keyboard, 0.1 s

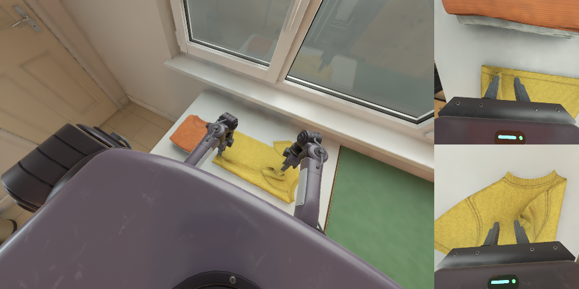R 340 701 247, -10 98 -18, -49 -21 -85, 32. L 24 703 332, -11 98 -18, 49 21 85, 32. Base. Camera 737, 0 88 47, 100 0 0

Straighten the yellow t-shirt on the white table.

R> a4 r6 s5 i1 x24 L> r3 s2 i1
